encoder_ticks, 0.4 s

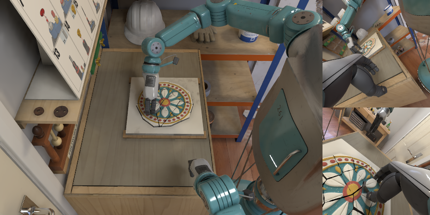R joints 74 54 -85 86 111 -55 -61, 484 -240 53, 0 0 -100, 18 98 0, 38, tips 15 19 124, 22 71 125, 4 73 126. L joints 49 45 -59 126 69 -68 -10, 349 83 87, 0 0 -100, -19 98 0, 50, tips 15 -14 125, 21 -79 126, 4 -79 125. Torso joints 363. Base. Camera 479 389 842, -3 -62 -79, -100 3 1
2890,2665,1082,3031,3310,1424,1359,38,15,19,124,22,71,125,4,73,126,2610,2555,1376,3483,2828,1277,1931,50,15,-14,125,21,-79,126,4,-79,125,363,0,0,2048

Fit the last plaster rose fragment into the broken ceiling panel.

2891,2665,1082,3031,3310,1424,1360,43,15,17,124,22,74,125,4,76,126,2610,2555,1376,3484,2828,1277,1931,50,15,-14,125,21,-80,126,4,-79,125,363,0,0,2048
